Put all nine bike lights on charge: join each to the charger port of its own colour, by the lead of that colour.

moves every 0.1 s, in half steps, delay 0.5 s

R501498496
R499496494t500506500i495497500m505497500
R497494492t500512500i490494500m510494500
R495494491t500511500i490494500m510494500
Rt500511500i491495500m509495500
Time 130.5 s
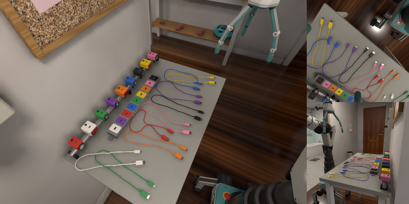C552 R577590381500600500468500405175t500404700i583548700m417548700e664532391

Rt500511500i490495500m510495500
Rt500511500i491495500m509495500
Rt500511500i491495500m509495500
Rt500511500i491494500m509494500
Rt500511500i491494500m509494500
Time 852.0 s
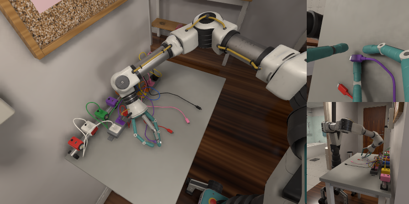C552 R496665325544572446454569556029t500474700i516508699m483508700e546579392

R499474494498500498500i499500500
R494460487m500499500
R489450479495500497500
R484448474
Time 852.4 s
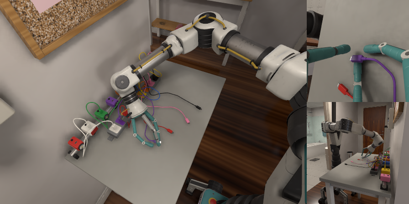C552 R496665325544572446454569556027t500479699i517509699m483509699e546579392

R484452470495500497500
R486464474497500496500
R489474479497500496500
R494486487
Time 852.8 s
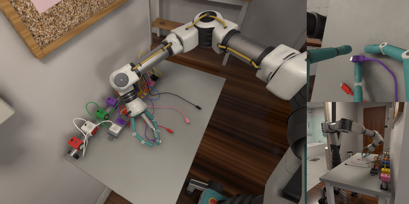C552 R496662325544571445455570555027t500481699i517510699m483511700e546578392

R497492494
hold
hold
hold
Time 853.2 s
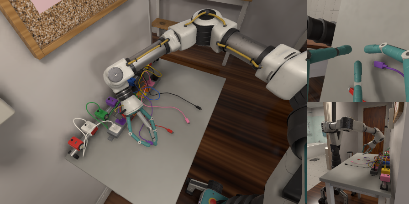C552 R493654320545569444456572554026t500481699i517510699m483510700e543576390

R498502502500492500500t500501500i498499500m502499500
R496506511500484502500t500506499i493496498m507496498e477502483
R491512520500470502500t500501500i499499500m502499500
R488518528503462504500t500505498i495497498m506497498
R486524530503456504500t500499501i502501501m498501501
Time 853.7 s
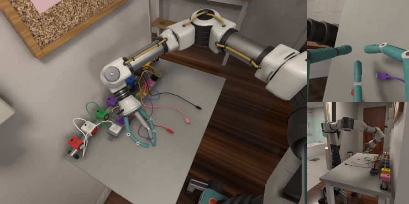C552 R492652319546569444457573553026t500481699i517510699m483510700e542575389

R486528530503452504500
R489532524503452504500
R492536517505452505500
R495538507505452505500
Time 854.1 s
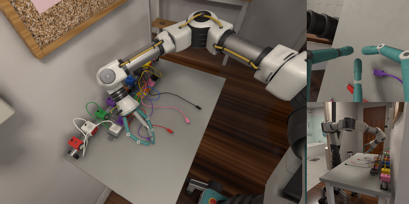C552 R491654322551569449450572548018t500484699i513508699m487507699e539575387

R496534501505454505500e459514455
R497526494503460504500e468508462
R499518494503468504500t500504500i498499500m502499500
R501510496t500506500i496498500m504498500
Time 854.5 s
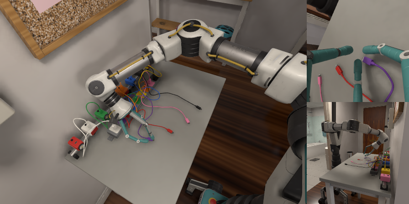C552 R490659328562571465438571533020t500483700i514508699m486508699e530579380

Rt500506500i496497500m504498500
R502504498t500506499i496498500m504498500
Rt500506500i500501500m500501500
R500504498t500505500
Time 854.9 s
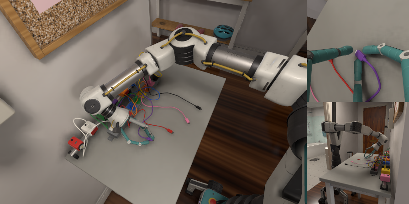C552 R489665330566573483429569517020t500484700i514508699m486508699e524582372

R500506498t500502499i496500499m505500499
R498508498t500505497i490497497m510497497
R498510498500500500500t500508496i485495496m514495496
R498510498t500509496i486497496m513497496
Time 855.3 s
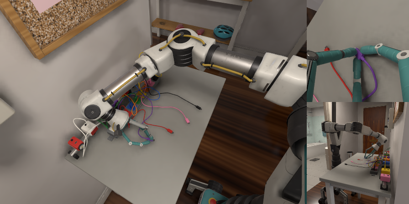C552 R489666330567573487428568513009t500492699i512504699m489504699e522582371

Ri487499496m513499496
R500508498
hold
hold
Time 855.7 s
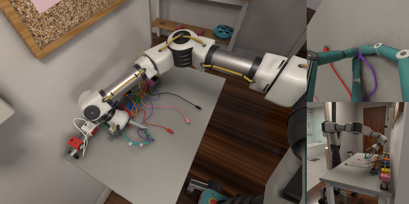C552 R489667330567573487428568513007t500493699i511502699m489502699e522582370

R500504498
R502500498
R502492498503502506500
R504482497503502510500
R504472497505504518500
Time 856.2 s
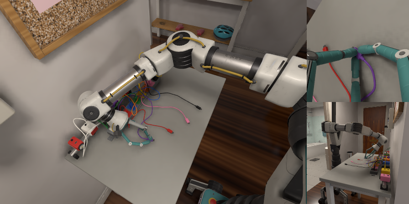C552 R489667330567573487428568513007t500492699i511501698m489500698e521583369

R504466497506506525500t500505499i486497496m514497496
R502462500507508533500
R502464498507508537500t500503499i485496495m515496495
R500464498510510541500e558450552
R498466498510510541500e560450548
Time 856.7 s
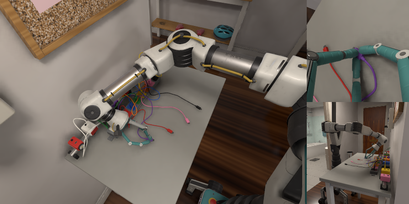C552 R489666331566575488427567514005t500495698i511503699m490503699e522582371

R496468499510510543500i486497495m515497495
R492470499512510543500
R488474502512510543500
R486478502514510542500t500502500i485497495
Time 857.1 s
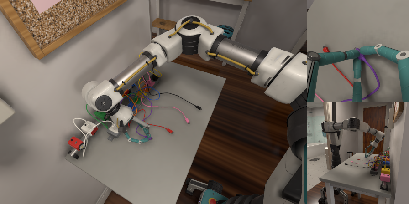C552 R488661331551585489417552519004t500497698i511505699m490504699e530574379

R484484502514510540500
R482488501514510542500
R480494501514510542500
R480498503516508542500t500502499
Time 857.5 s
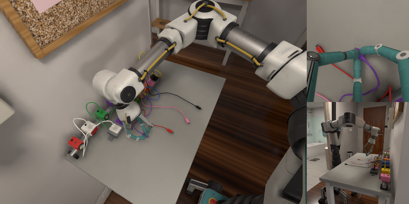C552 R485657331527596492408529526004t500497697i511505699m490505699e540566387

R480500503516508540500m515497494e522504513
R480502503518510540500t500501499
R478506503518510542500t500501500
R476510503518510542500
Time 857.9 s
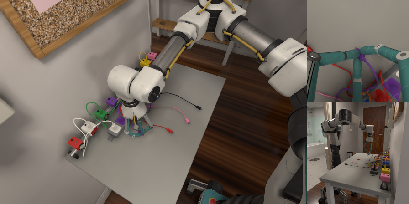C552 R481654332503600499406503533005t500497698i511505699m490505700e547563392

R471516508518508540500
R465518511518508540500m516498495
R471518508520508538500
R480514505519508536500t500501500e485544494
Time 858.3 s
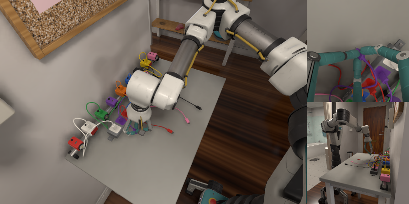C552 R476654334479597509410477537005t500497698i511505699m490505699e551564394

R490508499516506530500i484497494
R495504497512504525500
hold
R500498498503502508500
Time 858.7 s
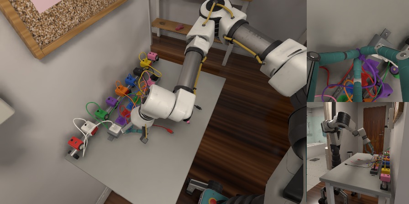C552 R469656336457588520421453538005t500497698i511505699m490505699e550570394

R500496498m516497494
hold
hold
R494506503502500500500
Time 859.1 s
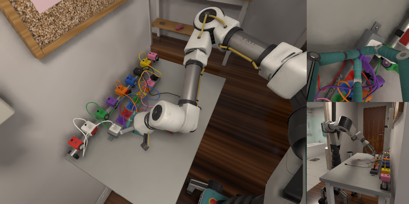C552 R466658338443576530433436536005t500497698i510505699m490505699e547577393

R487514506
R483518509
R483516507
R487510506
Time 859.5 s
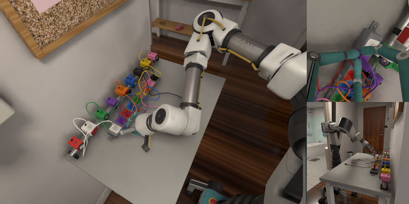C552 R465658338441574532435433536005t500497698i510505699m490505699e547578393

R488504504
hold
hold
hold
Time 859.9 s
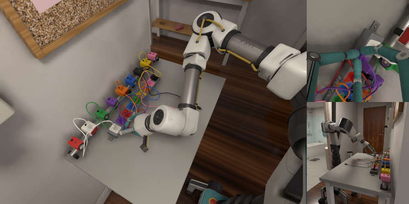C552 R464660339441574532435433535005t500497698i510505699m490505699e547579393

R494496501t500501500i488498496m512498496
R492494501500500500500t500501500i496499499m504499499
R490490503t500499500i501500500m500501500
R488490504500500500500t500499500i501501500m499502500
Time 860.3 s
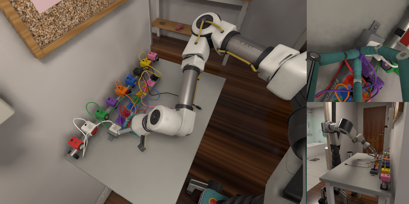C552 R461661340441574532435433535005t500496698i510505699m490505699e546580392

R486488504500500498500t500499500i501503500m499502500
R486490504497500494500t500500499i502503500m498502500e500480500
R485490506495500491500t500497499i503503500m497503500
R483490509492500485500t500496499
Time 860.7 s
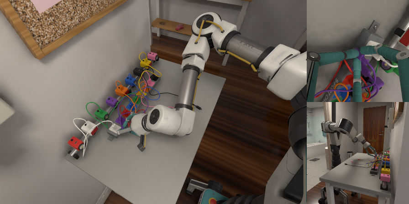C552 R461661340441574532435433535006t500495699i511504699m489504699e546580392

R483490509489500481500t500496500i500501500m500501500
R483492509486500476500i498500500m502499500
R485494506486500474500
R485494506484500472500m501500500
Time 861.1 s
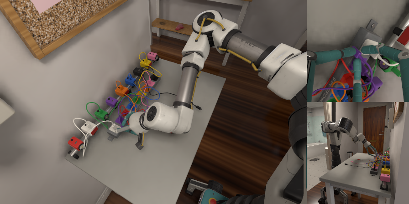C552 R460660341443576531433435536015t500489699i514507700m487507700e546578392

R487496506484500474500t500505500
R486496504486500476500t500506499
R490498501491500483500t500508499e491484493
Rt500509498e495490497
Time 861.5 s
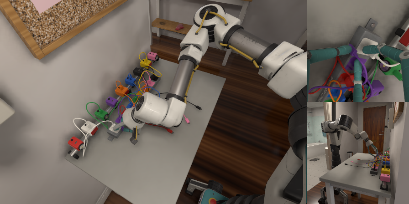C552 R458659342453584526426446540022t500480700i514508700m486508700e546574392

Rt500510498
R496496501t500511498
Rt500512498
R496498501500502502500t500512497
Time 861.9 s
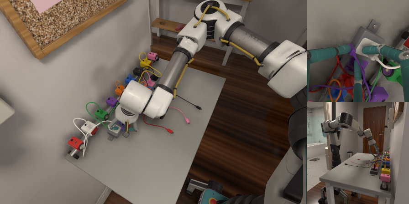C552 R458660342466592518419462544022t500479700i513508700m487508700e545569391

Rt500513497
hold
R494496501t500513496
Rt500513496
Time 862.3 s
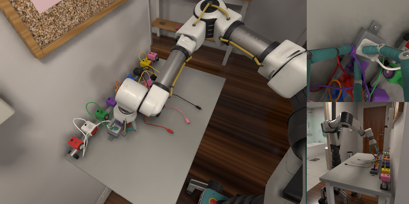C552 R458660342469594517418465544021t500480701i513508700m487508700e544568391

R492496503496500501500t500514496
R491494507487500496500
R489494510485500494500t500504499i496497500m504497500
Rt500502499
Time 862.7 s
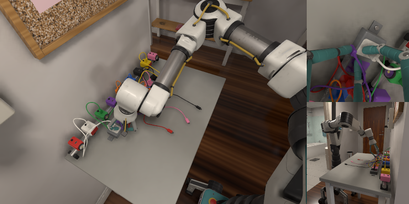C552 R458660342469594517418465545020t500482701i513508700m487508700e544568391

Rt500502499i496497500m504497500
Rt500503499i495498500m505498500
R496498501500500502500t500503499i495498500m505498500
Rt500503499i495498500m505498500
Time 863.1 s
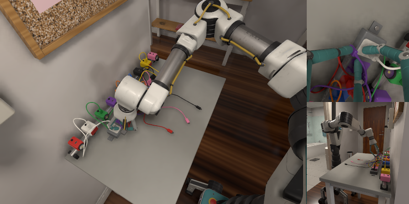C552 R458660342471595513417468546019t500483700i513508700m487508700e545568391

Rt500503499i495497500m505497500
Rt500503499m505497499
Rt500502499i494497499m506497499
Rt500507498i492497497m508497497
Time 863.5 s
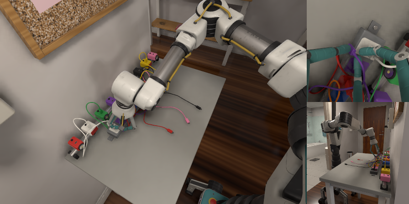C552 R457660343472596510417471547012t500479700i507504700m493504700e546568392

Rt500510497i489495495m511495495
hold
hold
R498498500
hold
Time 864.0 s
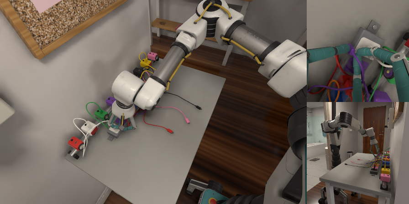C552 R457660343472595510417471547009t500477700i505501701m495501701e546568392

R498498500
hold
R500498500
R500498498
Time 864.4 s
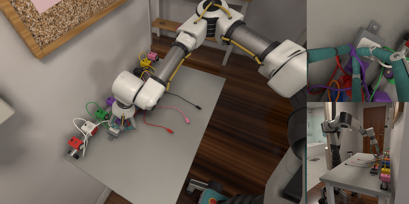C552 R457660343472596509417471547007t500479699i504499700m496499700e547568392

R502498498
hold
R503498495
R505498495
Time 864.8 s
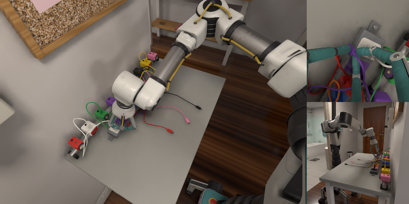C552 R457660343472596509417471547007t500479699i504499700m496499700e547568392

R507496495
R509496493
R509494493t500507498i488496495m512496495
R511490490t500508498i486495494m514495494
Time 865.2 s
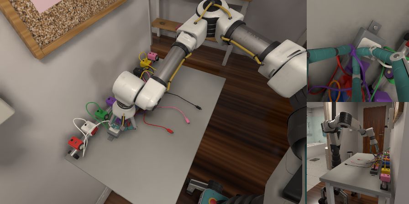C552 R458660343472595510417471547006t500480699i504499700m496499700e547568392

R511484492t500509497i485494493m515494493
R511484492t500510497i484493492m516493492
Rt500511497i482492492m518492492
Rt500512496i481492491m519492491
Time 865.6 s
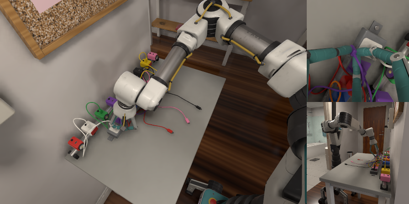C552 R458660342472595510417470547005t500481699i504500700m496500700e547568393

Rt500513496i480491490m520491490
Rt500514496i479490490m522490490
Ri477489489m523489489
R501496496t500515495i476489488m524489488
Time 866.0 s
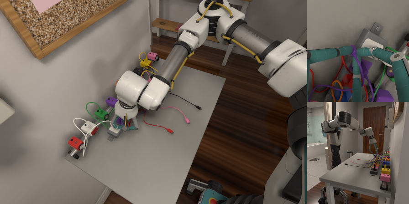C552 R460658341471595510417470547004t500482698i504500700m496500699e548568393

R507486495t500517494i475488487m525488487
R513472494i474487486m527487486e508478501
R514450500500500498500t500518493i472486485m528486485e514464502
R509430507501500496500t500519493i471486484m529486484e517460504
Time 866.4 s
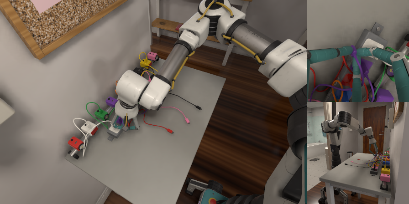C552 R461657341472595510417470547003t500483698i504500699m496500699e548567393

R503416520501500494500t500520493i470485483m530485483e519460503
R495410535501500494500t500521492i469484482m531484482e523454503
R485412553499500494500t500522492i468483481m533483481
R479420564501500492500t500523491i466483480m534483480
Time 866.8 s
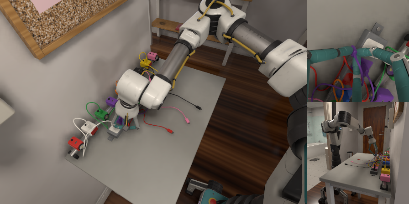C552 R461656341472595510417471547003t500484698i504500699m496500699e549566393

R471440577501500492500t500524491i465482479m535482479
R464456586501500492500t500525490i464481478m536481478
R461478591501500494500t500526490i463481477m537481477
R459496591501500494500t500527489i462480476m538480476
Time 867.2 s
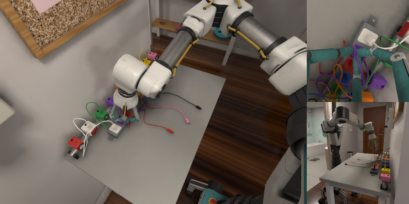C552 R462644344474596510416472547002t500484697i503500699m497500699e552559394

R458516585i461479475m539479475e488518498
R460530575502500498500t500528488i460479474m540479474e483522496
R468538557e483522496
R477538538
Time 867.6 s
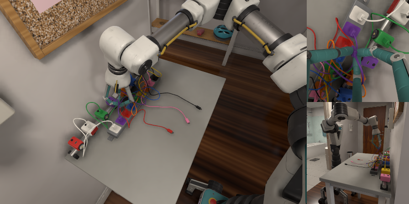C552 R458632357478597510415476547002t500485697i503500699m497500699e554554394

R487526520
hold
hold
hold
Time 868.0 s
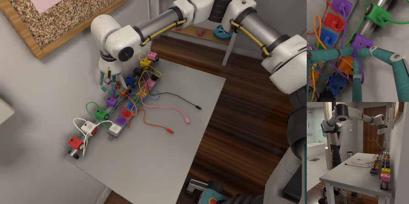C552 R451634372481598510414479547001t500485697i503500699m497500699e552556393

R499502492502500502500t500532486i455476469m546476469
R496504488505500503500t500536484i451474465m549474465
R494510485507500505500t500536483i450473463m550473463
R491512483507500507500t500537482i450472462m551472462
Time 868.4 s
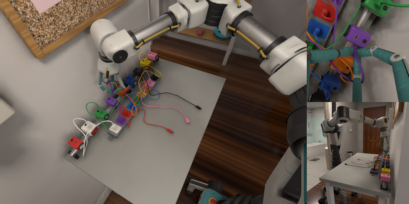C552 R447639377481598510414479547001t500485697i503500699m497500699e550559393

R491518481507500509500t500538482i449472461m551472461
R493520483508500511500t500537482
R496516486507498509500
R499510492507498507500
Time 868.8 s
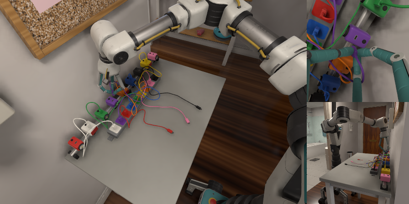C552 R447640377481597511414478547001t500486697i503500699m497500699e550559392

R499504494
hold
hold
R502498498
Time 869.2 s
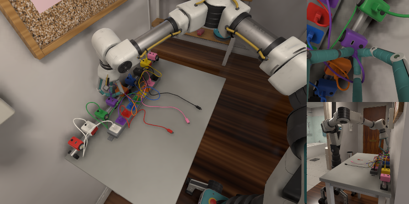C552 R445643374476596515416472546000t500486696i503500699m497500699e549561392

hold
hold
hold
R501498496
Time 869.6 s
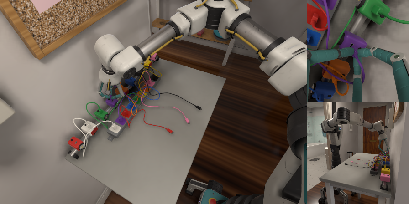C552 R444644374473595518416468544000t500487696i503501699m497500699e549562393

R503498493
hold
R501500496
hold
R500502498
hold
R502502498
hold
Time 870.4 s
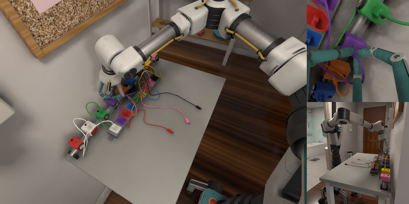C552 R445645373473595518416468544000t500487696i503501699m497500699e550562393

R502502500
hold
R500502498
hold
hold
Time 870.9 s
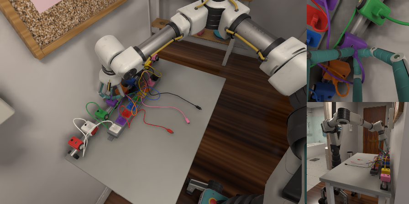C552 R445645374473595518416468544000t500487696i503501699m497501699e549562393

R502502498t500536483
hold
R506504497
R507506495
